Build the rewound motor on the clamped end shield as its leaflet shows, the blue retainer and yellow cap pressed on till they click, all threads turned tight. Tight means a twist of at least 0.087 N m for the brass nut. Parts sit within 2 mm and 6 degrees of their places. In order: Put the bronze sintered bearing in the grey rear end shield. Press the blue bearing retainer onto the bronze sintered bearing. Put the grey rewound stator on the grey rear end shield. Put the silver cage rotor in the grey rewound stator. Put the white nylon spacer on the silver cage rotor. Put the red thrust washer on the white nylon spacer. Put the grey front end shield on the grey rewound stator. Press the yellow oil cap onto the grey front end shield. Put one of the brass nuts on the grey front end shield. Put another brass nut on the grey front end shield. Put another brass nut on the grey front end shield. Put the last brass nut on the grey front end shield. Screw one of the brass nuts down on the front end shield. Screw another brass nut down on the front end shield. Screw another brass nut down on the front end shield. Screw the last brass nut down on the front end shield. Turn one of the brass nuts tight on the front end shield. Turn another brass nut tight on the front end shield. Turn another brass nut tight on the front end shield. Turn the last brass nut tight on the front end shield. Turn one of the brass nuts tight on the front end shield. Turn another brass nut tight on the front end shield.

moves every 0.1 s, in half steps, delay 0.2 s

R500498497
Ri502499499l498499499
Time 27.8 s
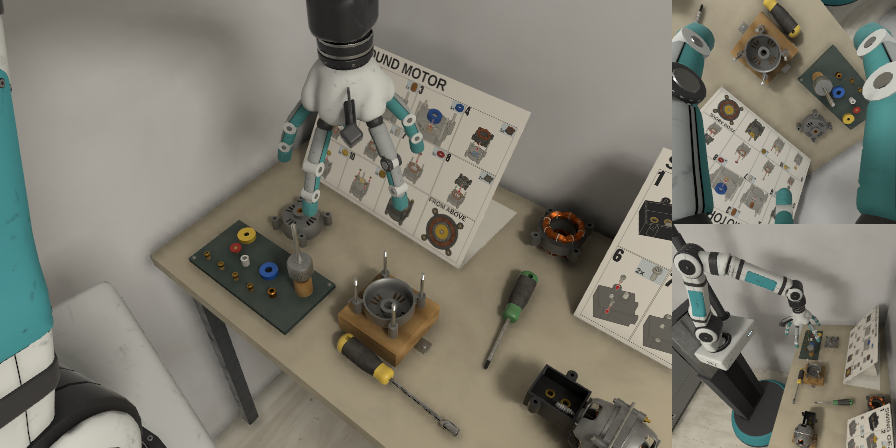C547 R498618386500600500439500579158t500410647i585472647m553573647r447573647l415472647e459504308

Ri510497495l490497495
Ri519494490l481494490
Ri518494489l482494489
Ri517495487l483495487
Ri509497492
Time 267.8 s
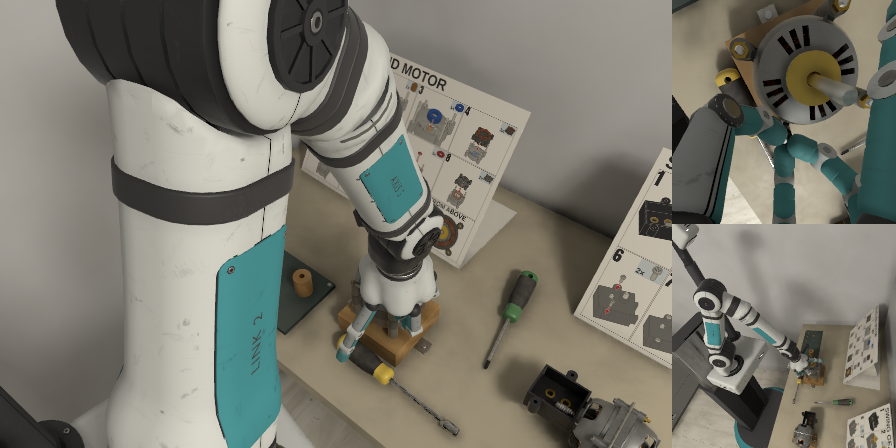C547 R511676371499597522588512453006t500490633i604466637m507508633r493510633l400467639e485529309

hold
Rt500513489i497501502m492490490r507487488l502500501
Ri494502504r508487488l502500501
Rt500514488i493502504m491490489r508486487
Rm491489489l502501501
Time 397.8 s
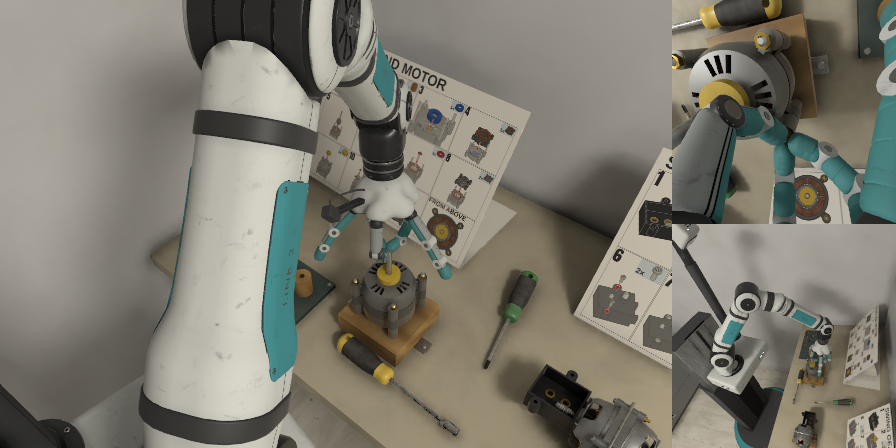C547 R510676397501597478536521591004t500491633i600468639m508508633r495508633l400468640e488545339

R497500497501564486500i494502503l504501502
R497500497501560486500t500515486i497501502m488489488r508487488l502500501
R499500498501536492500t500506495i501500499m495496496r502495496l499499499
R499500498500512497500t500500499i504499498m499500500r499499500l497499498
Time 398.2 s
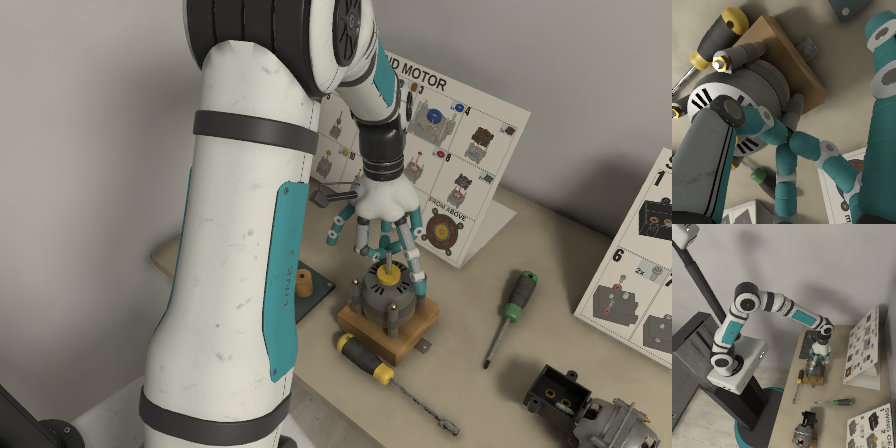C547 R510676397501597477575514565005t500490634i592470643m510507633r496510634l406469643e488545339

Rt500499500m500501500r498500500
R500500497t500499500i502499499
Rt500499500m501502500r498501500l499500500
Rt500496500m502503500r498502500
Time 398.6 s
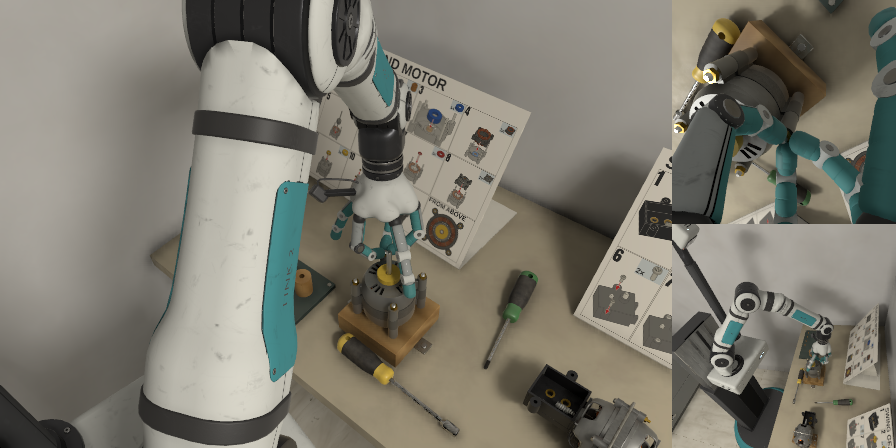C547 R510676397501597477582512556006t500490634i595469642m510508634r495510634l403468641e488545339

Ri503499498m501503500r498503500l497499499
Ri509497495m499502500r498502500l493498495
Rt500499499i511497493r499500499l492497494
R500498497501494502500t500500499i511496492m498501499l492498494
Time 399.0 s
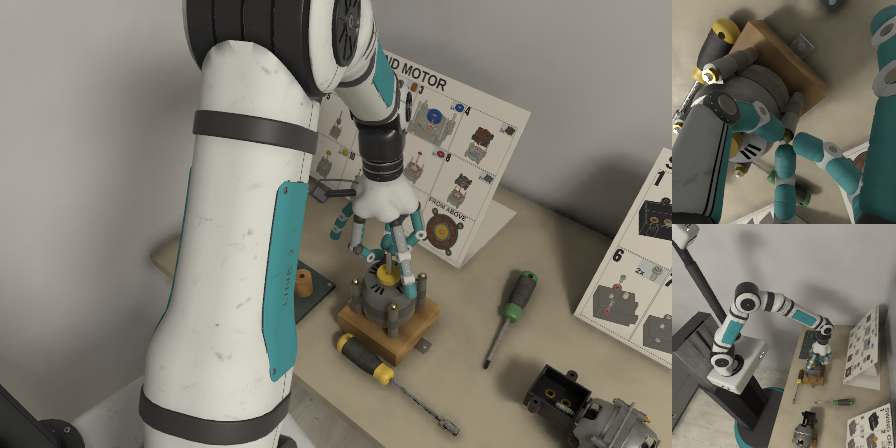C547 R510676397501597477582512556013t500486633i597469641m511510633r493512634l401468640e488545339

R500498497499460508500i508497493l492497493
R499498498498426517500i506498495l494498494
R499498498499410521500i504499497
R500498497501414520500t500502500m499499500r501498500l496499496
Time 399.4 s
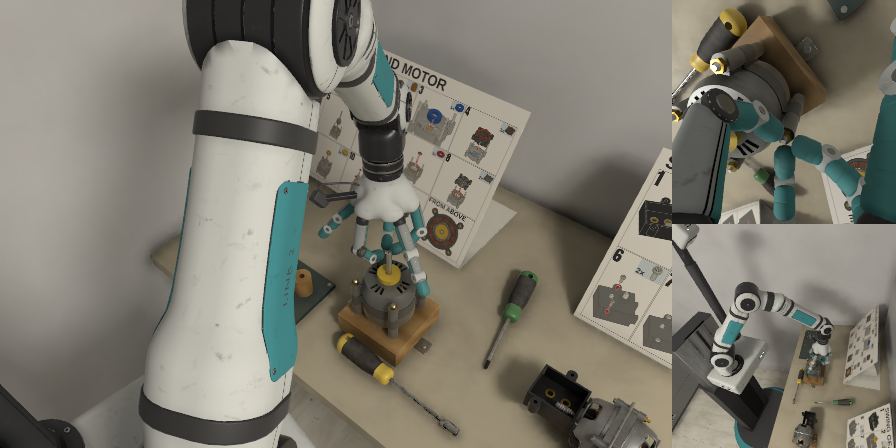C547 R510676397501597477567516572012t500486633i610464632m508511632r492512633l391464633e488545339

R500498497499448511500t500505500i501500499m497496500r503496500
R500498497500482503500t500505500r503496500
Rt500505500m497496500r503495500
Rt500500499m496496500r501499500
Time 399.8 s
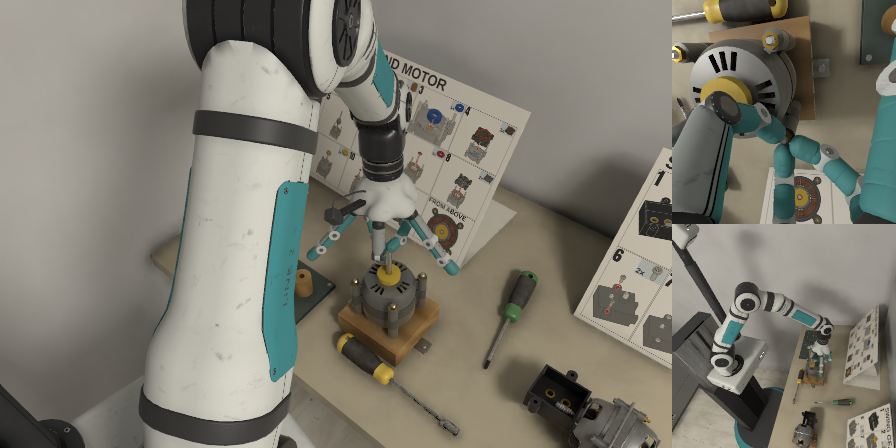C547 R510676397501597477522522595007t500489633i611464631m507509633r493509633l391465633e488545339

Rt500501499m499499499r501499499
R499500496t500509493i500499500m495494494r505493493l498499498
Rt500515488i497501503m492489489r509488488l501500501
Rt500517485i494502505m490488487r510487486l504501503
Rt500518483i493503506m489486485r511485484l505502504
Rt500520481i494502505m488485483r512484482l505502504
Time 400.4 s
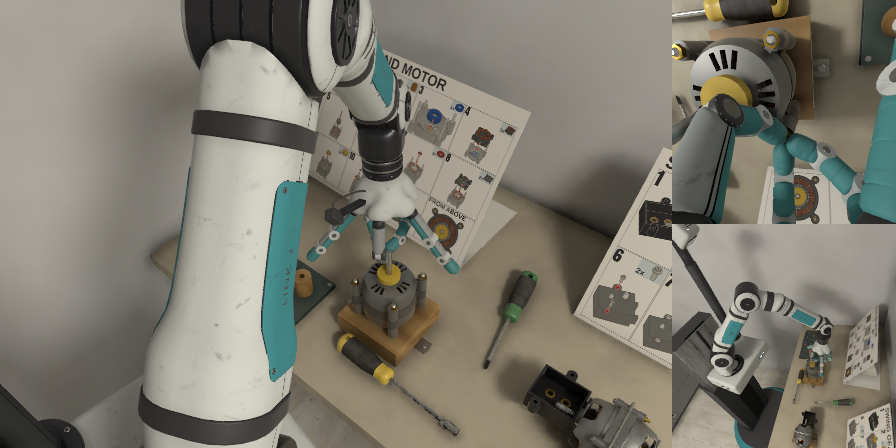C547 R510676397502598478522521595004t500490633i611464631m506508633r494508634l392465634e488545339

Ri494502505l506502504
Rl506502504
Rl505502503
Rl505502503
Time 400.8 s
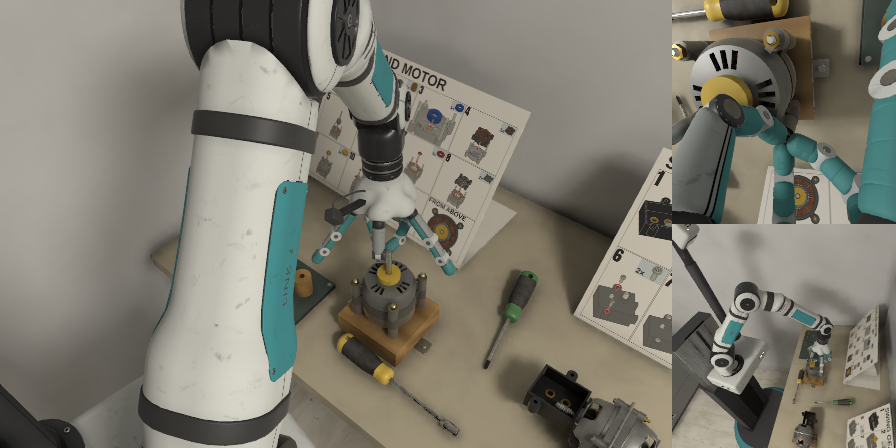C547 R510676397502598478522521595004t500490633i603467638m507508633r494508634l398467638e488545339

R500500497500506500500
R500500497501528494500l505501503
R499500496501550489500
R499500496501560486500
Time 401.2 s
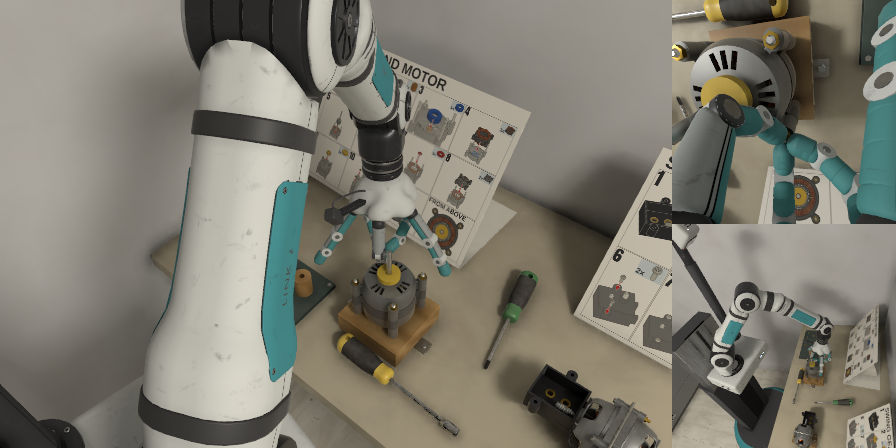C547 R510676397501597478523521595005t500490634i600468640m507508633r494508634l404469642e488545339

R499500496501564486500
R497500497501564486500
R497500497500558487500m484486482r509482483
R499500498501536492500
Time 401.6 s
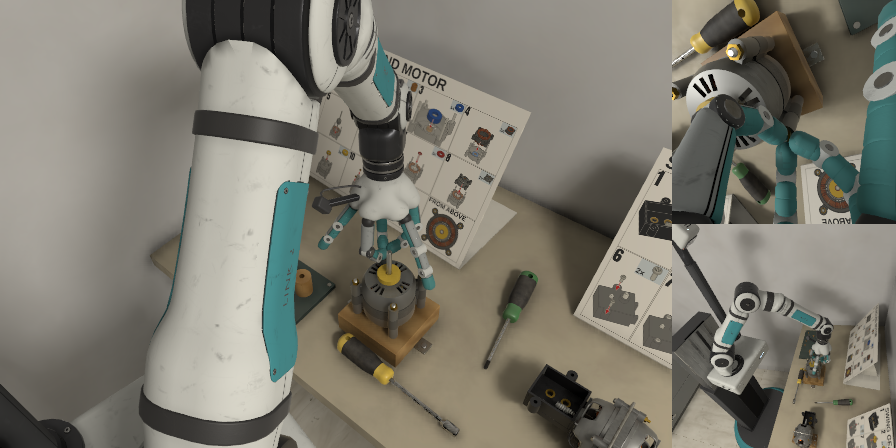C547 R510676397501598478562517577005t500490634i600468640m509507634r496509634l408470644e488545339

hold
hold
R500498497500500500500m482487481r507481482
hold
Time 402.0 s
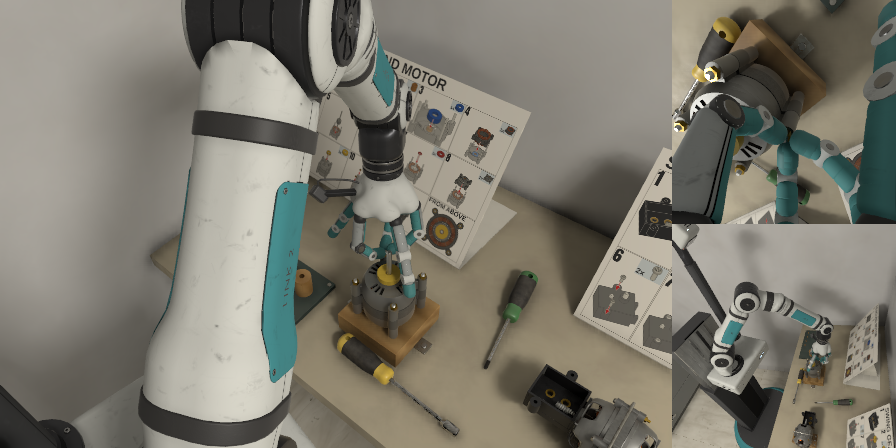C547 R510676397501597478581512557006t500490634i600468640m510507634r497510634l408470644e488545339

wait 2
Rt501517483m484488484r508484485
Rt500508494m493495495r503493495
Rt500499500m500500501r500501500
Rm500501500
Rt500499500m501501500r499501500
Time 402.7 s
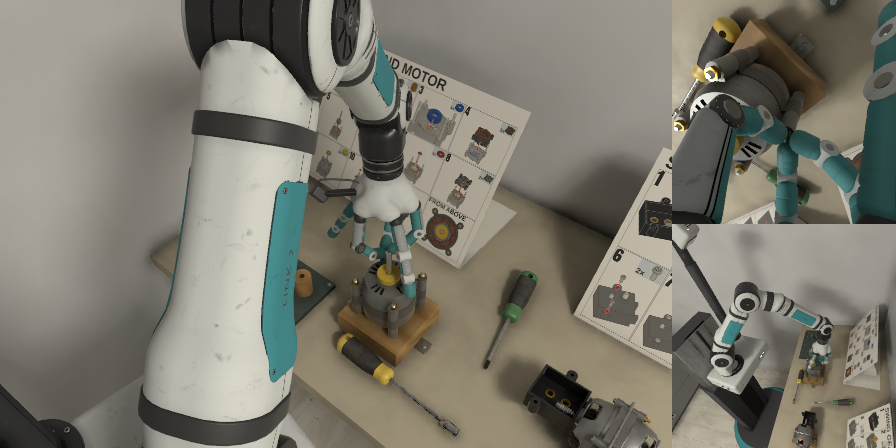C547 R510675397501597478581512557006t500490634i600468640m510507634r497510634l408470644e488545339

Rt500498500m501502500r499501500
Rt500496499i506498495m501504499r496503499l490497494
Rt500497499m499503499r496502499l485495490
Ri507498494m498502499r497501499l486496490
Ri508497493l489497491
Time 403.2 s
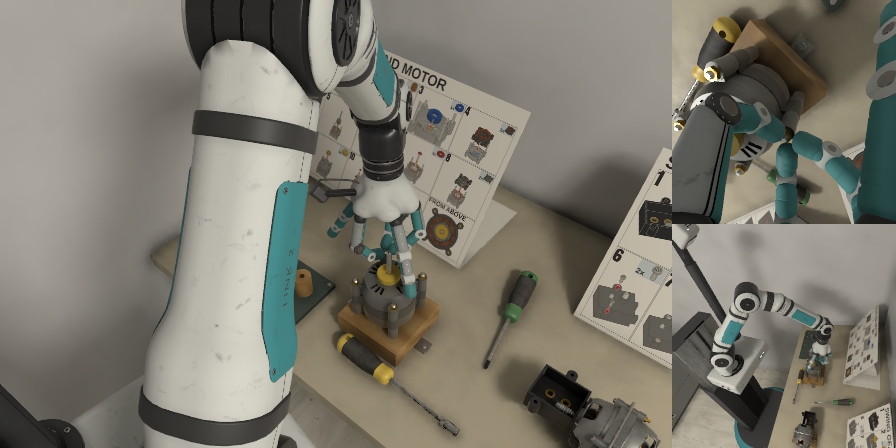C547 R510676397501597478581512557011t500487633i602467638m511510633r494512633l403468641e488545339

R499496498i507498494r499499500l493498494
R499478498500502500500l495498496
R499452498i502499498m499500500
R500422497
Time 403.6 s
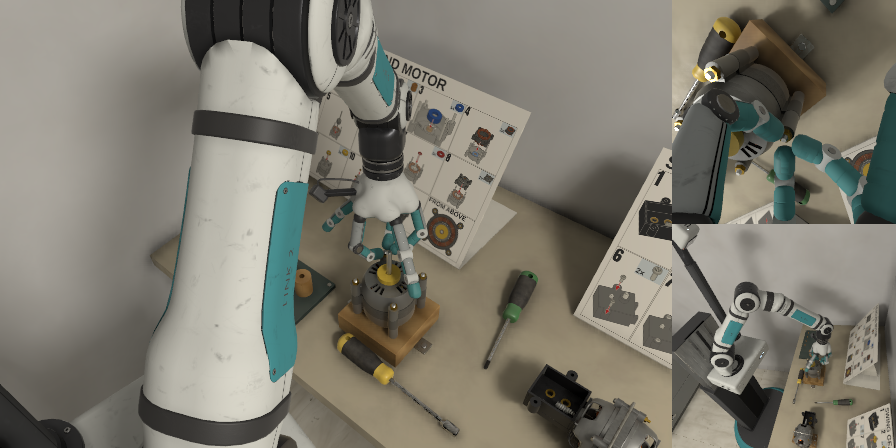C547 R510675397501597477581512557013t500486633i611464631m509511633r492512633l389464631e488545339

R501402494502504499500l499500499
R516420482507528502500
R534456469511556507500
R545484461512572511500l497499497
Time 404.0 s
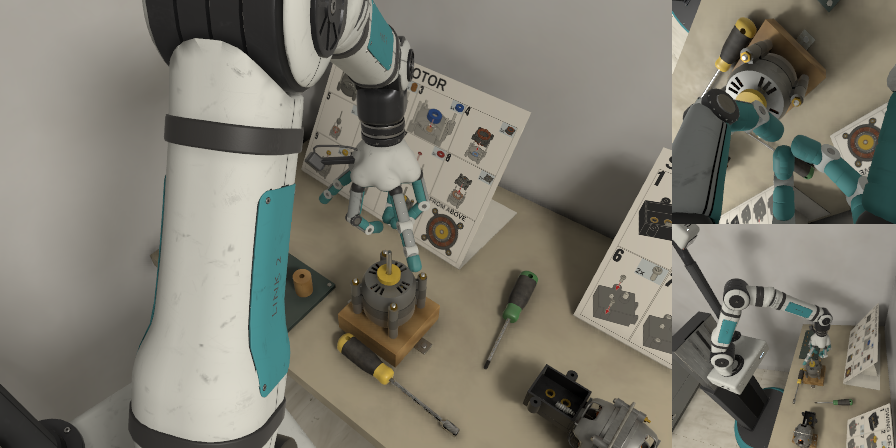C547 R510658396501598479584511553012t500486633i612463629m508511633r491511633l389464631e485539331

R547496456512578511500
R544508459509574514500
R538524464504566515500
R524548475502542509500
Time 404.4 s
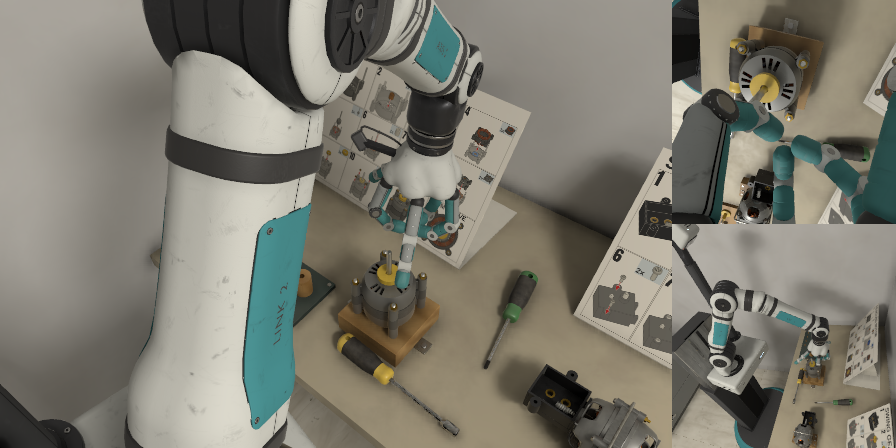C547 R520655388484598492599516502012t500486633i612463629m508511633r491511633l388464630e490534320

R510568490
R499570496500502500500
R497556497
R500532497
